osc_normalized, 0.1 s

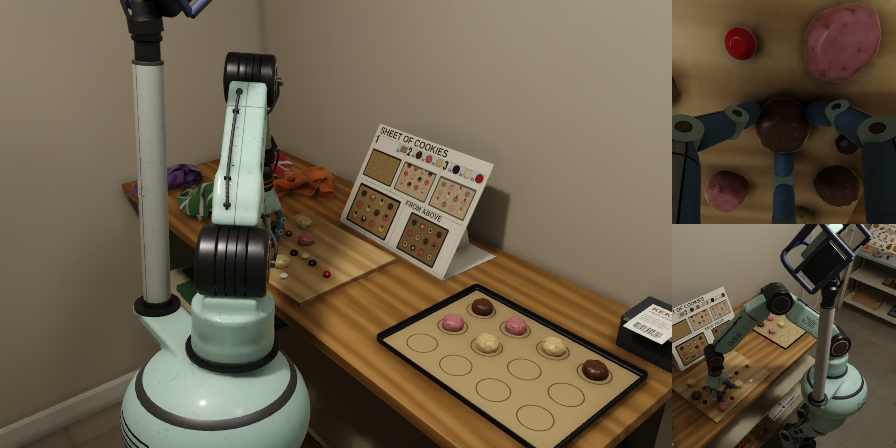R 303 438 30, 0 0 -100, 41 91 0, 43, tips 0 -30 147, 24 15 147, -26 15 147. Base. Camera -448 -835 797, 55 71 -44, 78 -62 -2

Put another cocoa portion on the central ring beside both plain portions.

[0.000, 0.000, 0.000, 0.000, 0.000, 0.000, 0.64, 0.000, 0.021, -0.006, -0.028, -0.016, -0.011, 0.025, -0.015, -0.009, 0.000, 0.000, 0.000]
